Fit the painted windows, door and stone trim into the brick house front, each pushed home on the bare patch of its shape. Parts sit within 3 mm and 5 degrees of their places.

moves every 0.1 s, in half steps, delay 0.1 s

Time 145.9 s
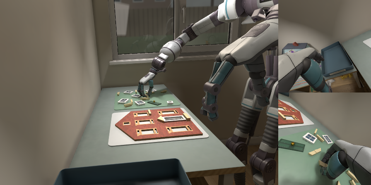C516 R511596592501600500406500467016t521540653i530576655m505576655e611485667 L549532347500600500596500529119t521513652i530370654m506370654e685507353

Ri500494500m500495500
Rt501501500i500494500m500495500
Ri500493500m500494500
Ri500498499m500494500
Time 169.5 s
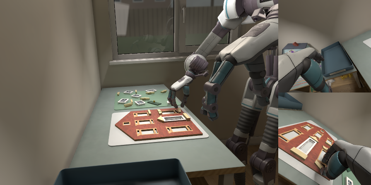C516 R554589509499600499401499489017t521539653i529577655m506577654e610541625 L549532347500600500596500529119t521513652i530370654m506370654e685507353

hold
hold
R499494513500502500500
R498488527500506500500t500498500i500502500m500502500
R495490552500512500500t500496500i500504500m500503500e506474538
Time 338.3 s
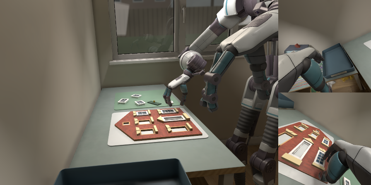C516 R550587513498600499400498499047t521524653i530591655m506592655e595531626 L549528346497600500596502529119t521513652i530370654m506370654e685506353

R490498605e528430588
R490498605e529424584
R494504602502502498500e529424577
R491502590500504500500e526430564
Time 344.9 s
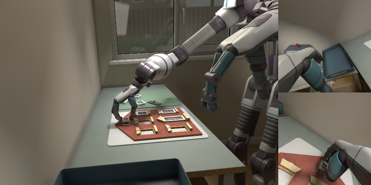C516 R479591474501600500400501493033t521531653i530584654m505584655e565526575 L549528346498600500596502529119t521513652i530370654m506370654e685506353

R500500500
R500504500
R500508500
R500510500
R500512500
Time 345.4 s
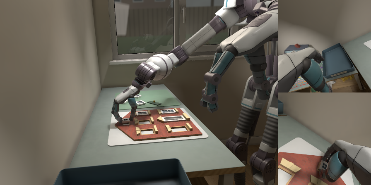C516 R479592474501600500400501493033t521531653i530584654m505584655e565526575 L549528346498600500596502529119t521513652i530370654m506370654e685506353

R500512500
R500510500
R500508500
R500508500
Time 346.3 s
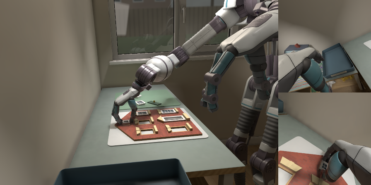C516 R479594473501600500400501492034t521530653i530584654m506584655e566527575 L549528346498600500596502529119t521513652i530370654m506370654e685506353

hold
Ri500502500m500501500
R500500500t500499500m500502500
R500492500t500497500i500504500m500504500
R500486500t500501500i500501500m500498500
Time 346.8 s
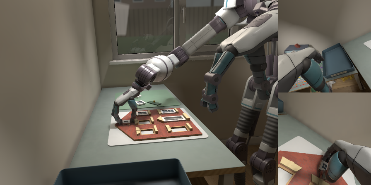C516 R479594473501600500400501492037t521528653i530585654m506586655e566527575 L549528346498600500596502529119t521513652i530370654m506370654e685506353

R500484500t500501500m500495500
R500492500t500501500i500501500
Rm500494500
Rt500501500i499500500m500499500
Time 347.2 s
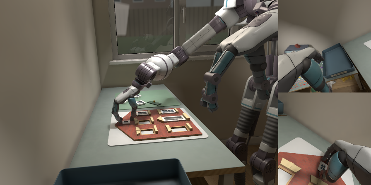C516 R479592474501600500400501492036t521528653i530586654m506583655e565527575 L549528346498600500596502529119t521513652i530370654m506370654e685506353

Rt500506499i499496499m500499499
R500502500t500501500i500499500m500498500
R500506500t500504500i500497500m500497500
R500508500t500503501i500495501
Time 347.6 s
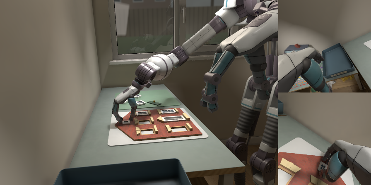C516 R479592473501600500400501493031t521531653i529585654m506580654e565527575 L549528346498600500596502529119t521513652i530370654m506370654e685506353

R502508500t500504500i500496500
R502504500t500505500i500496500
R502492500t500502500i500499500m500499500
R500482500t500506498i500496499m500498499
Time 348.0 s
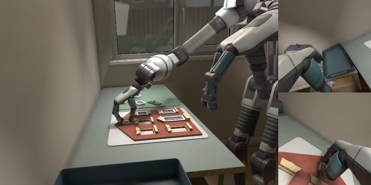C516 R479592473501600500400501493024t521535653i530581654m506578654e566527575 L549528346498600500596502529119t521513652i530370654m506370654e685506353

R498480500t501510497i500493498m500496499
Rt501512497i500492498
Rt500498501i500500501m500502501
Rt499496502i500503501m500502501
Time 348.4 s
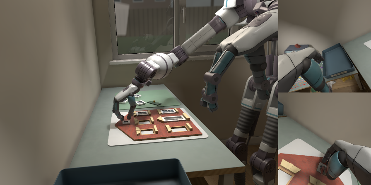C516 R479590473501600500400501492010t522544651i530574653m506574653e565526575 L549528346498600500596502529119t521513652i530370654m506370654e685506353

R500498500t499493503i500504502m500503501
R500492508
R497488523500502502500t500496500i500502500m500503500e495492522
R494490548500506502500t500494500i500505500m500506500
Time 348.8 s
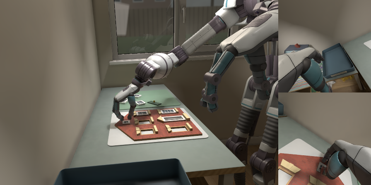C516 R479589474501600500400501492018t521539654i530578655m506577654e565526576 L549528346498600500596502529119t521513652i530370654m506370654e685506353

R491496572500508500500t500491500i500508500m500509500
R489498590500510498500t500489500i500511500m500510500
R488498601500512498500t500489500i500511500m500511500e514490571
R489502607500512500500t500489500i500511500m500511500e515488575
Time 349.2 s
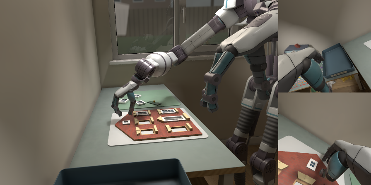C516 R478587487500600500400500498035t521530653i530586655m506586654e566525586 L549528346497600500596502529119t521513652i530370654m506370654e685506353

R487500607500512500500t500489500i500511500m500511500e516486574
R489502607500512500500t500491500m500508500e518488572
R487500605500512500500t500495500
R487500605502512500500
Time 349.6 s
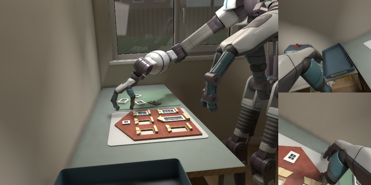C516 R475588509500600500400500506062t521517653i530599655m506599654e570523601 L549528346498600500596502529119t521513652i530370654m506370654e685506353

R487500605500512500500
R487498605500512500500e520478563
R487500607500512500500e520476561
R487500607500512500500e521476559
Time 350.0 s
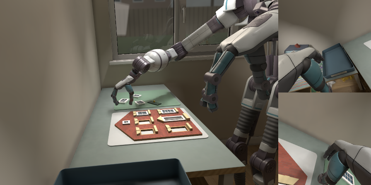C516 R473588530500600500401500515065t521515653i530600655m506601654e575520615 L549528346497600500596502529119t521513652i530370654m506370654e685506353

R489502607500512500500e522478554
R488500605500512500500
R488498603500512500500
R489502590500510500500
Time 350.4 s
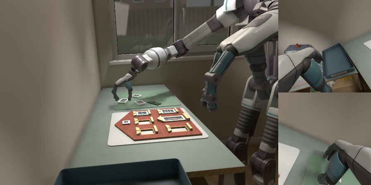C516 R470588552500600500403500523065t521515653i530600655m506601654e579515626 L549528346497600500596502529119t521513652i530370654m506370654e685506353

R490506574500508500500
R494512548
R497512525502502500500
R499508506
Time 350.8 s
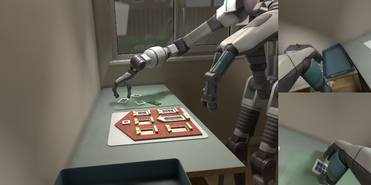C516 R468589568500600500404500529065t521515653i530600655m506601654e583512633 L549528347498600500596502529119t521513652i530370654m506370654e685506353

hold
hold
hold
hold
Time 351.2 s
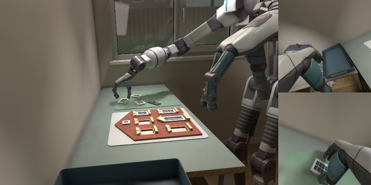C516 R468590569500600500404500529065t521515653i530600655m506601654e583512633 L549528346498600500596502529119t521513652i530370654m506370654e685506353

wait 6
R500506498500502500500
R500514498498502500500
R500524498
R500526502t500503500i500498500m500498500e499504496
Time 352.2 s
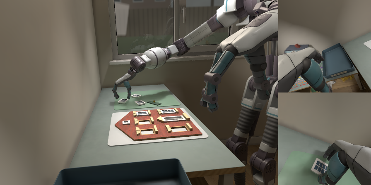C516 R468591568500600500404500530065t521515653i530600655m506601654e583513632 L549528346498600500596502529119t521513652i530370654m506370654e685506353

R500522500t500507500i500495500m500495500
R500514500
R500510500t500505500i500495500m500495500
Rt500504500i500495500m500495500
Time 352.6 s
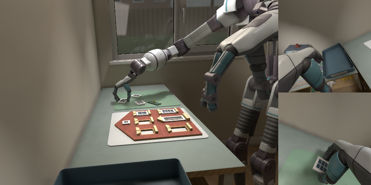C516 R468595568500600499404500530056t521521653i530596655m506597654e583514631 L549528346498600500596502529119t521513652i530370654m506370654e685506353

Rt500499500i501500500m500495500
Rt500504500i500498500m501500500
Rt501510498i500495499m500499499
Rt501515498i500492499m500498499
Rt501513498
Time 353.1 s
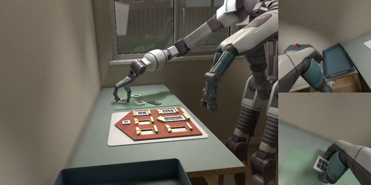C516 R468596568500600500404500530053t521521654i530594655m506595655e583514631 L549528346498600500596502529119t521513652i530370654m506370654e685506353

Rt501513498i500491499m500495499
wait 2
R500484500
R502466498
R511450483500492500500
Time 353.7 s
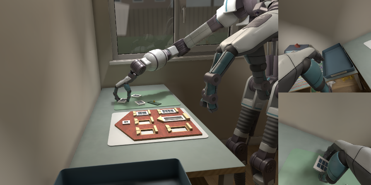C516 R468594568500600500404500530051t521523653i530594655m506595654e583514631 L549528346498600500596502529119t521513652i530370654m506370654e685506353

R524450462500482500500
R538464442500472500500
R546482428500466500500e503488512
R552496421500462498500
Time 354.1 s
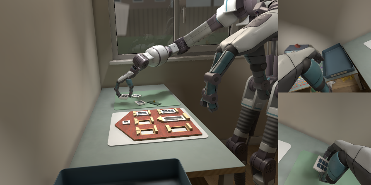C516 R474586560500600500401500516051t521523653i530594655m506595654e584511635 L549528346498600500596502529119t521513652i530370654m506370654e685506353

R552498419500462498500
R552502419500462500500
R552502419500462500500
R552500419498460498500
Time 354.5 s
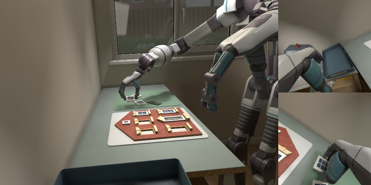C516 R484586544499600501401499489051t522523653i530594655m506595654e584511635 L549528346498600500596502529119t521513652i530370654m506370654e685506353

R550498421498460498500e490496494
R550500421498462498500e488496490
R550502421500462500500
R552502421500462500500
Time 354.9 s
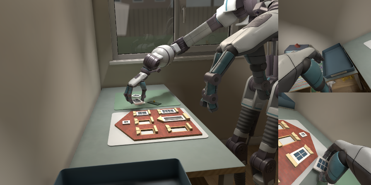C516 R495585527500600500407500462051t522523653i530594655m506595654e583511633 L549528346498600500596502529119t521513652i530370654m506370654e685506353

R552500421500462498500
R552500421500462498500
R550498421498462498500
R550500421498462498500e477500472
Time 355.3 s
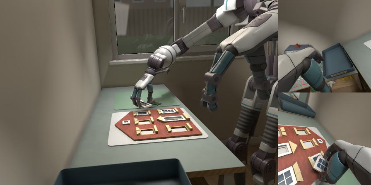C516 R505586511500600501421500439051t522523653i530594655m506595654e580512629 L549528346498600500596502529119t521513652i530370654m506370654e685506353

R550498419498462498500e472500467
R550500421500462500500e473502463
R552502421500462500500e474504459
R550498421500462500500
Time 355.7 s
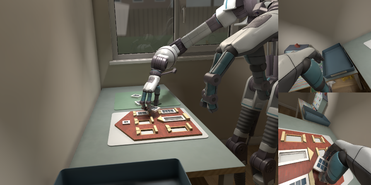C516 R516586495500600500440500420051t522523653i530594655m506595654e575513622 L549528347498600500596502529119t521513652i530370654m506370654e685506353

R550500421500462498500
R552502421500462498500
R552500419500462498500
R550498421500462498500
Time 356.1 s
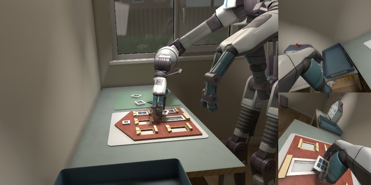C516 R526586478500600500464500407051t522523653i530594655m506595654e569514612 L549528347498600500596502529119t521513652i530370654m506370654e685506353

R550500421500462498500
R550500421498462500500
R550502421498462500500
R544512433500468500500e477504435
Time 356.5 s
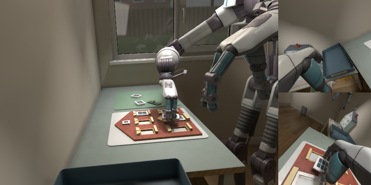C516 R536585462500600500491500400051t522523653i530594655m506595654e564515599 L549528346498600500596502529119t521513652i530370654m506370654e685506353

R537520445500474498500
R521524467500484498500
R509520486
R502512498500498500500
